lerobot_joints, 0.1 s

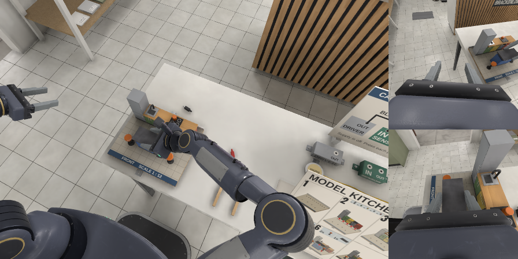R joints 20 60 45 101 -17 25 110, 463 67 921, 0 78 -63, 100 -1 0, 55. L joints -19 17 -79 120 80 60 47, 417 397 1029, 77 -28 -58, -34 -94 0, 59. Torso joints 533. Base. Camera 237 -212 1687, 38 18 -91, 43 -90 0
{"right_j1.pos": 20.1, "right_j2.pos": 60.5, "right_j3.pos": 44.6, "right_j4.pos": 101.5, "right_j5.pos": -17.0, "right_j6.pos": 24.7, "right_j7.pos": 110.5, "right_grip.pos": 50, "left_j1.pos": -19.0, "left_j2.pos": 17.0, "left_j3.pos": -78.8, "left_j4.pos": 120.2, "left_j5.pos": 79.7, "left_j6.pos": 59.6, "left_j7.pos": 46.9, "left_grip.pos": 53, "t1.pos": 533.5, "forward.pos": 0.0, "left.pos": 0.0, "turn_left.pos": 0.0}

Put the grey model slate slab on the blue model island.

{"right_j1.pos": 20.4, "right_j2.pos": 60.8, "right_j3.pos": 44.7, "right_j4.pos": 101.1, "right_j5.pos": -17.1, "right_j6.pos": 25.5, "right_j7.pos": 109.9, "right_grip.pos": 40, "left_j1.pos": -19.0, "left_j2.pos": 17.0, "left_j3.pos": -78.8, "left_j4.pos": 120.2, "left_j5.pos": 79.7, "left_j6.pos": 59.6, "left_j7.pos": 46.9, "left_grip.pos": 53, "t1.pos": 533.5, "forward.pos": -0.1, "left.pos": 0.1, "turn_left.pos": 0.0}
